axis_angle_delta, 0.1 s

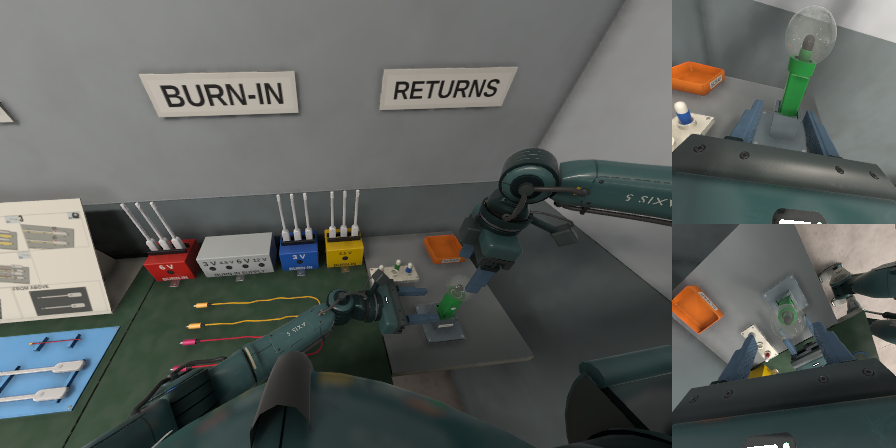R 354 -318 214, 0 1 -100, -92 39 0, 76. L 360 -268 80, -5 -99 -15, -100 5 0, 55. Base. Camera 112 -13 593, 73 -12 -67, -16 -99 0

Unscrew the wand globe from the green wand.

right position: -0.2 0.1 -0.7
left position: -0.3 -0.8 0.0
